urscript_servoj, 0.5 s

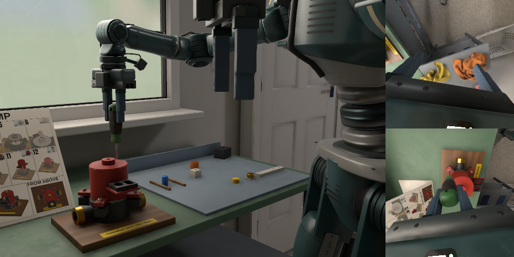R joints 69 40 -66 85 73 -98 -8, 527 -237 257, 0 0 -100, -74 67 0, 31. L joints 102 72 -90 127 100 -97 56, 345 282 365, 0 0 -100, 0 100 0, 110. Torso joints 493. Base. Camera 451 739 393, -12 -98 -17, -99 13 0
servoj([1.2076, 0.6962, -1.1540, 1.4774, 1.2721, -1.7124, -0.1361]) # right
rq_move(183) # right
servoj([1.7866, 1.2563, -1.5712, 2.2213, 1.7489, -1.6924, 0.9764]) # left
rq_move(0) # left
set_torso([0.493])
set_base([0.000, 0.000, 0.0000])

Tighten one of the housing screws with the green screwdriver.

servoj([1.2574, 0.7243, -1.2372, 1.4959, 1.3294, -1.6678, -1.3314]) # right
rq_move(204) # right
servoj([1.7858, 1.2567, -1.5717, 2.2219, 1.7479, -1.6915, 0.9763]) # left
